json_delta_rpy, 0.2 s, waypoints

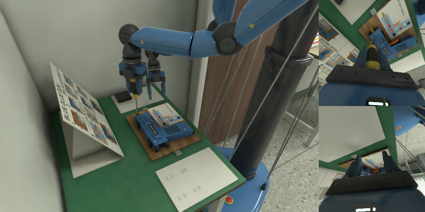R 366 -247 827, 9 49 -87, -98 18 0, 60. L 503 -136 968, 0 0 -100, -74 67 0, 30. Base. Camera 661 542 1432, -28 -73 -62, -93 37 -1

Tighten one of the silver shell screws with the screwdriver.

{"right": {"position": {"x": -0.2, "y": 0.1, "z": 0.1}}, "left": {"position": {"x": -0.7, "y": 0.3, "z": -0.3}, "rotation": {"roll": 0.0, "pitch": 0.0, "yaw": 26.5}, "grip": 0.00}, "base": {"forward": -0.1, "left": 0.0, "turn_left": 0.0}}
